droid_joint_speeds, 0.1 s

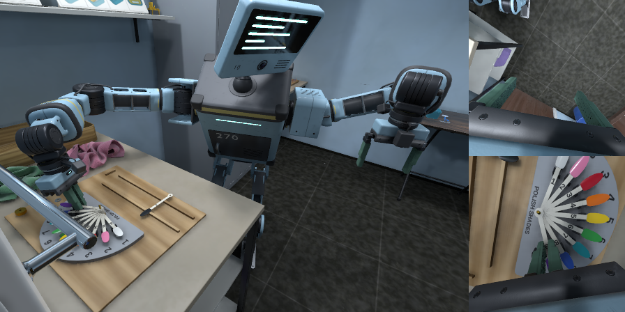R joints 137 60 -102 84 107 -84 107, 566 -393 57, -2 21 -98, 100 8 0, 7. L joints 35 111 23 112 118 -101 29, 391 436 231, 0 0 -100, 0 100 0, 110. Torso joints 262. Base. Camera 1006 107 548, -86 -12 -50, -17 98 7

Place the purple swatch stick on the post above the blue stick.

[0.01, 0.00, 0.01, 0.00, 0.00, -0.02, 0.00, 1.00, 0.00, 0.00, 0.00, 0.00, 0.00, 0.00, 0.00, 0.00, 0.000, 0.000, 0.000, 0.00]
